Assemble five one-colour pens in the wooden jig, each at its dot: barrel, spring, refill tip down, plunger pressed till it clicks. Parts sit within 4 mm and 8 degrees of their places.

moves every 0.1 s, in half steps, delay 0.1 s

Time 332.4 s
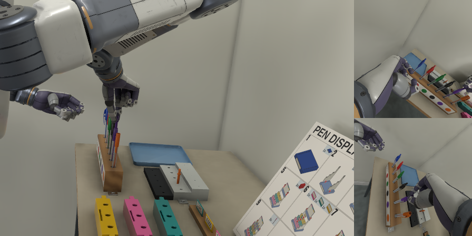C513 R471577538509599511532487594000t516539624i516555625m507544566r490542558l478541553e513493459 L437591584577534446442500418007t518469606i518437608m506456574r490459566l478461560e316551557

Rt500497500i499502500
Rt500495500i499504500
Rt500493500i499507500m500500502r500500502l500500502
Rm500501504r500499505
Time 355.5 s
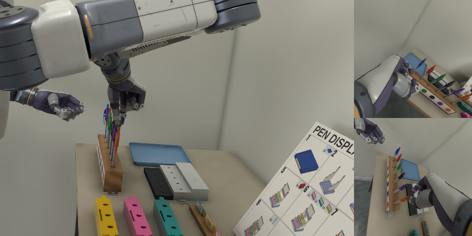C513 R475576528505600506532493594000t515539624i516556625m506544571r490540563l479539557e521499448 L437591584577534446442500418007t518469606i518437608m506456574r490459566l478461560e316551557

R500492500m500500497r500500497l500501498
R500484500
R502476500m500500497r500501498l500501498
R502476500
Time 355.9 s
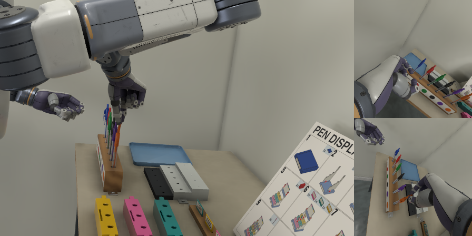C513 R475574528505600506532492594000t515539624i516556625m506544567r490540560l479540554e521498447 L437591584577534446442500418007t518469606i518437608m506456574r490459566l478461560e316551557

R502476500
R502478500
R500480500
R500482500
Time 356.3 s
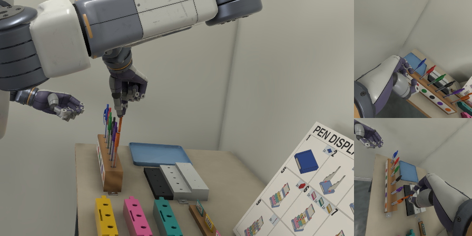C513 R475570528505600506532493594000t515539624i516556625m506544565r490541559l479541553e521496446 L437591584577534446442500418007t518469606i518437608m506456574r490459566l478461560e316551557

R500488500
hold
hold
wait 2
R500504498498500500500
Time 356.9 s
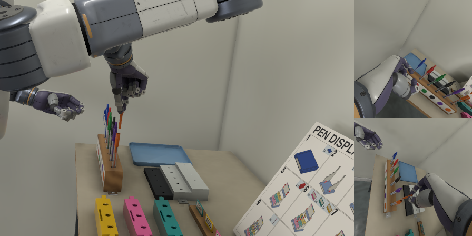C513 R475568528505600506532493594000t515539624i516556625m506544565r490541559l479541553e521494445 L437591584577534446442500418007t518469606i518437608m506456574r490459566l478461560e316551557

R501508496496500501500
R501512494495500503500e500498498
R501510496495498503500
R500506498
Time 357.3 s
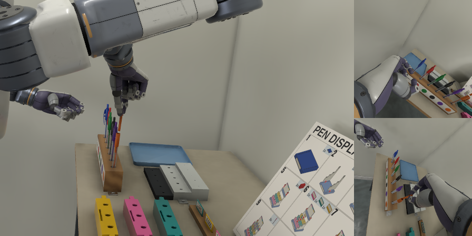C513 R475569527504600504532495595000t515539624i516556625m506544565r490541559l479541553e521495445 L437591584577534446442500418007t518469606i518437608m506456574r490459566l478461560e316551557

hold
Rt502506498r500501499
hold
hold
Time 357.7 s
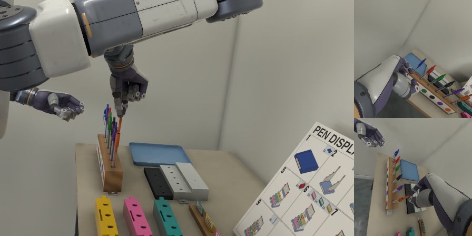C513 R475570527503600503531496595000t515539624i516556625m506544565r490542558l479541553e520494445 L437591584577534446442500418007t518469606i518437608m506456574r490459566l478461560e316551557

R500506500
R498512500
R498512500
hold
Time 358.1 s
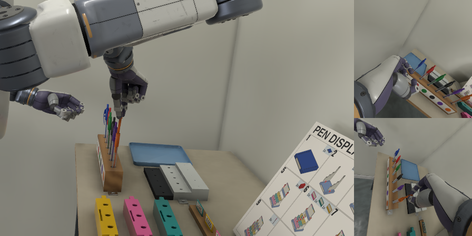C513 R475571527503600503531496595000t516539624i516556625m506544565r490542558l479541553e521495445 L437591584577534446442500418007t518469606i518437608m506456574r490459566l478461560e316551557

hold
hold
R502514500
R502526500
